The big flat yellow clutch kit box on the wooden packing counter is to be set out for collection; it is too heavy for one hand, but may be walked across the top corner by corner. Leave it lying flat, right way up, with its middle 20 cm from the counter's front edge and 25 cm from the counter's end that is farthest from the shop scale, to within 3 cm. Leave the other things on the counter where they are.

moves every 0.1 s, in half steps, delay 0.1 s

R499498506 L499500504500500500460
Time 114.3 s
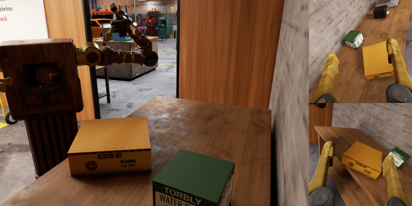C520 R374555445594506535535494407100e272504465 L465522499514529405401510489100e488560596

R498498502 L503504493505496503460
L510520474513488508460
L515538451522480511460
L517552435528474514460
L511566422531472516460
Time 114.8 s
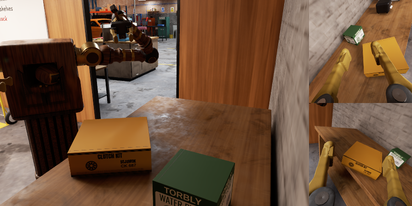C520 R374555445594506535535494406100e273504465 L467527492520539410402506481029e490551594

L501576411531472518471e512366415
L490584404529472516500e506366392
L477588400527474516500e499372371
L465590400524478515500e487378356
L458590403522480513500e478394348
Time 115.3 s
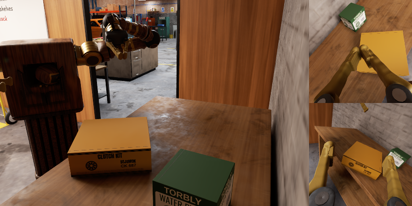C520 R374555445594507534535494406100e273504465 L466543473529559425407501464000e491527578

L450588406520482511500
L442586407518484510500
L434586411515486508500
L428584411511490506500
L423584414509492505500
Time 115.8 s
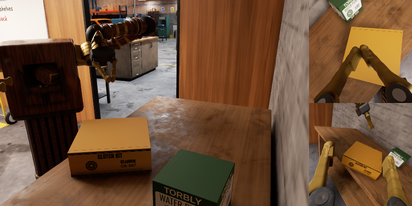C520 R374555445594506534535494406100e272504465 L456559455533569436411501454000e485514556

L419580415
L413578416
L409576418
L404574423498502502500
L401574428
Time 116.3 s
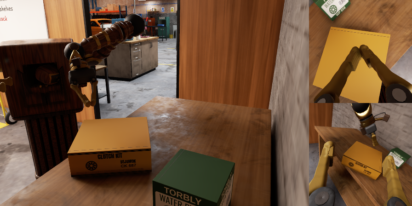C520 R374555445594506534535494406100e272504465 L441575438534572440412501452000e473512528

L397572432
L394572437
L393568445
L398562454
L421544469
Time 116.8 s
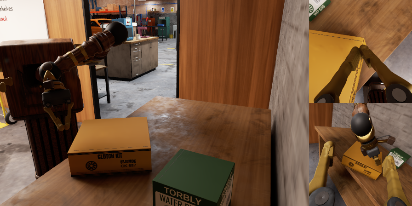C520 R374555445594506534535494406100e272504465 L419591423534572439412501452000e453520504

L449526483
hold
R499498504
hold
hold
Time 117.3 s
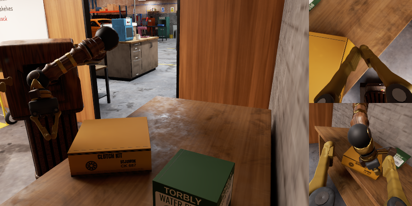C520 R374555445594506535535494407100e272504465 L413594421533572439412500452000e448523500

hold
hold
L499498506
L499496508
hold
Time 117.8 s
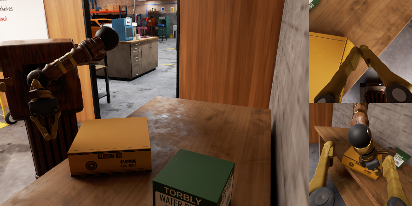C520 R374555445594506535535494407100e272504465 L413594421533572439412500453000e448523500

hold
L499498504
hold
hold
L498534502
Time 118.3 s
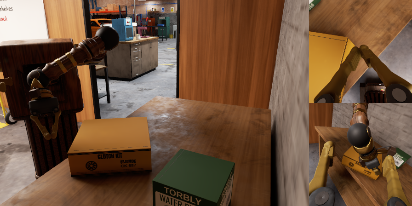C520 R374555445594506535535494407100e272504465 L413594421533572439412500453000e448522500

L502568500
L508598503
L519604507
L529582516
L540552524
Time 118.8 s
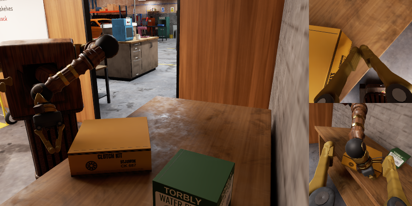C520 R374555445594506535535494407100e272504465 L416610421533572439412500452000e449532498

L544526528
L546510528500498500500
L546502526
L550500525500496500500
L560498526500494500500
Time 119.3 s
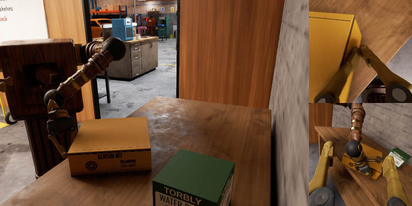C520 R374555445594506535535494407100e272504465 L423613425532572438412499453000e454533501

L584500532500488498500
L601500538502486500500
L607500539502484500500
L611500542502482500500
L614500546502482500500
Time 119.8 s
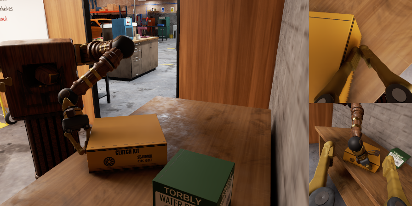C520 R374555445594506535535494407100e272504465 L439613430537572441415500447000e465532509

L619500551502482500500
L617500554502482500500
L615500556502480500500
L614500558502480498500
L614500560502480498500
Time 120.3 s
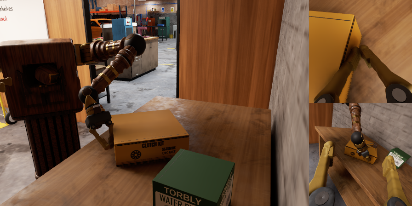C520 R374555445594506535535494407100e272504465 L460613439542572445421499438000e476531521

L612498562502482498500
L611498565502482500500
L609498567502480500500
L607498571502480500500
L605498572502480498500
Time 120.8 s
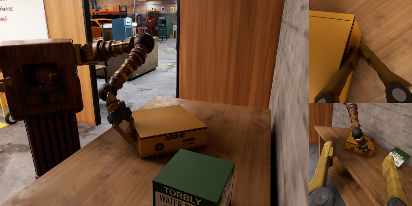C520 R374555445594506535535494407100e272504465 L479613449547573450428499431000e485532535

L599498570500482498500
L590498566500484498500
L575498558500486498500
L560498550502488498500
L542498536
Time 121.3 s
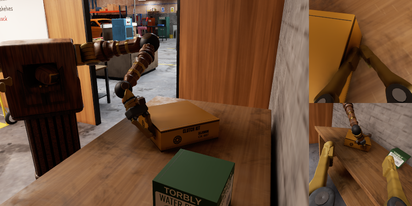C520 R374555445594506535535494407100e272504465 L494613459551572454434499425000e490533548

hold
hold
hold
hold
L488478502502492500500
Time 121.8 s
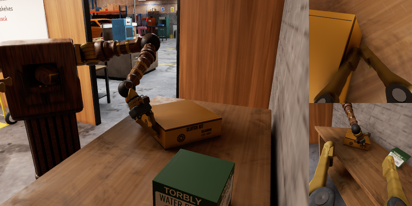C520 R374555445594506535535494407100e272504465 L496613461552573455435500424000e490533550

L470452488502488500500
L470416474500484500500
L487392464500482502500
L529388461502480502500e475464453
L567400462503478504500e478474457
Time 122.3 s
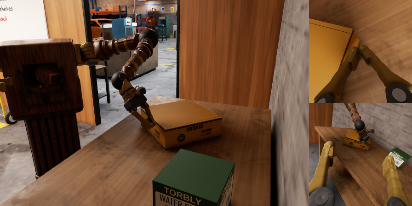C520 R374555445594506535535494407100e272504465 L494599455556573461443500418000e487526545

L598428464503478504500
L616458463502478502500
L622496466500478502500
L620530474500478502500
L599554486500482500500
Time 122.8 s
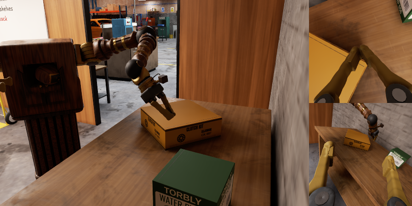C520 R374555445594506534535494406100e272504465 L514591448559575470455500411000e486525541

L572564494500484500500
L543560502500488500500
L524552509
L508544515500496498500
L501538520
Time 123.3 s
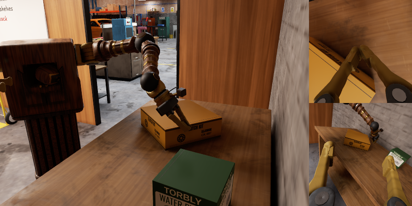C520 R374555445594506535535494406100e272504466 L526603446561576476464500407000e484532533

L495534523
L494530525500498500500
L490524530
L487516534
L480510545500496500500
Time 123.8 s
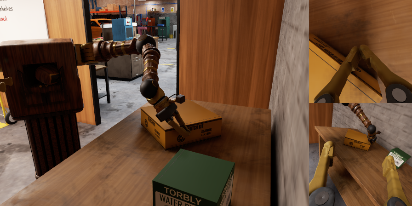C520 R374555445594506535535494407100e272504465 L525608449562575476464500407000e485533535

L471512565502492500500
L462512588500488500500
L462512601500486500500
L462512611500486500500
L461512619500484500500
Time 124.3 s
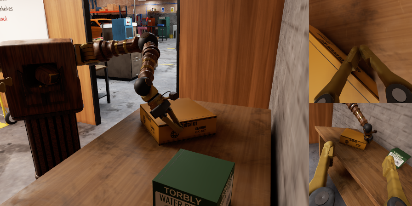C520 R374556445594506535535494407100e272504465 L519608461563575480470500405000e488532544

L464512627500484500500
L466512628500484500500
L470512630500484500500
L472512629500484500500
L477512631500484500500
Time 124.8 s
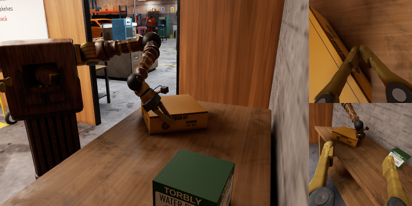C520 R374556445594506535535494407100e272504465 L511608482565575486479500402000e492533560

L479512632500484500500
L484512626500486500500
L489512617500486500500
L493512602
L496512585500492500500
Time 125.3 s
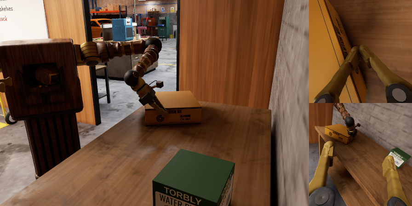C520 R374555445594506535535494407100e272504465 L508608501565575492487500401000e493540575

L499512561
L502512542500496500500
hold
hold
hold
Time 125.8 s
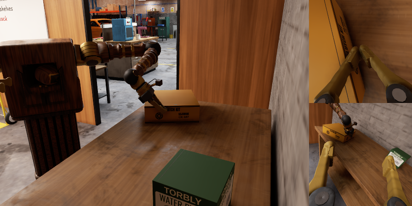C520 R374556445594506535535494407100e272504465 L507608507565575494490501400000e492546584

hold
L504492489
L504466457498500498500
L504428433497502494500
L499390423497502492540
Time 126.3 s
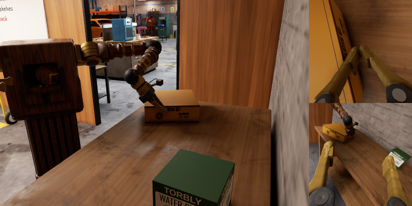C520 R375555446594507535535494407100e272504466 L508605502566575494491500400000e493540578

L498368444499502492540
L498358472499500492540
L501366506499500492540
L500382526499500494540
L500420530499500496540
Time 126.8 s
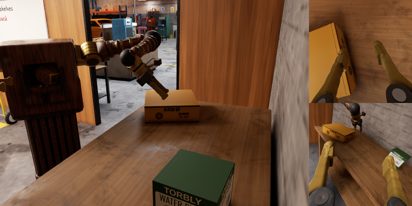C520 R374555445594506535535494407100e272504465 L508579496570571493490500401067e492531575

L501456524500498498533
hold
hold
hold
hold
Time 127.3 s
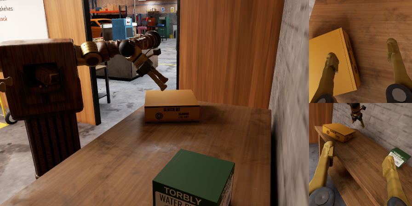C520 R374555445594506535535494407100e272504465 L508574498570571493490500400100e492532578

hold
hold
hold
hold
hold
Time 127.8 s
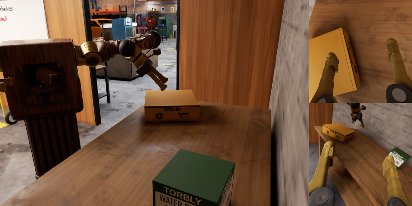C520 R374555445594506535535494407100e272504465 L508574498570571493491500400100e492532578

hold
hold
hold
hold
hold
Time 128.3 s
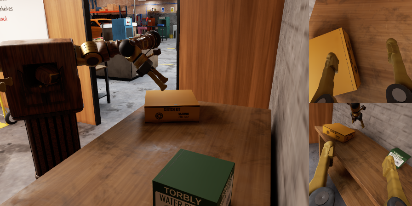C520 R374555445594506535535494407100e272504465 L508574498570571493491500400100e492532578

hold
hold
hold
hold
hold
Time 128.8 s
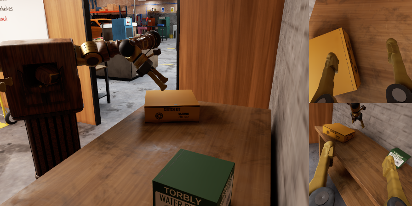C520 R374555445594506535535494407100e272504465 L508574498570571493491500400100e492532578

done
